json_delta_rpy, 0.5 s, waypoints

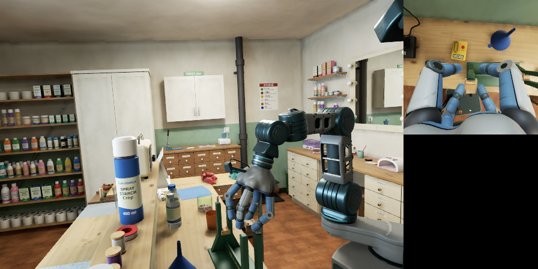R 192 482 249, 5 35 -93, 59 -77 -26, 50, tips 0 -38 158, 38 0 157, 0 31 158, -31 0 159. Base. Camera -346 823 564, 92 -38 -10, -39 -92 -6

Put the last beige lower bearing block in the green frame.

{"arm": {"position": {"x": -2.0, "y": -11.1, "z": -87.6}, "rotation": {"roll": 30.6, "pitch": -5.0, "yaw": -1.4}, "grip": 0.22, "thumb": {"thumb_x": 0.0, "thumb_y": -0.5, "thumb_z": 0.0}, "index": {"index_x": 0.3, "index_y": 0.0, "index_z": 0.1}, "middle": {"middle_x": 0.0, "middle_y": -7.4, "middle_z": -2.2}, "ring": {"ring_x": 6.9, "ring_y": 0.0, "ring_z": -2.3}}}
